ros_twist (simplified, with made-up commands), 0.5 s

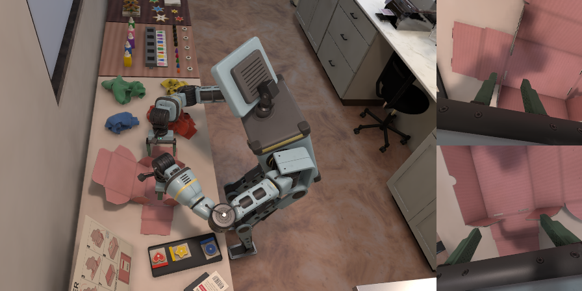R 536 -69 112, -3 22 -98, 98 -19 -7, 106. L 569 143 105, 5 -1 -100, -18 -98 0, 44. Base. Camera 673 952 1382, -25 -61 -75, -97 23 13

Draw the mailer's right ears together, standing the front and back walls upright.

right_twist: {linear: {x: 0.036, y: -0.005, z: -0.028}, angular: {x: 0.01, y: 0.09, z: -0.05}}
right_gripper: {position: 0.110}
left_twist: {linear: {x: 0.000, y: -0.001, z: 0.000}, angular: {x: 0.00, y: 0.00, z: 0.00}}
left_gripper: {position: 0.044}
cmd_vel: {linear: {x: 0.000, y: 0.000}, angular: {z: 0.000}}
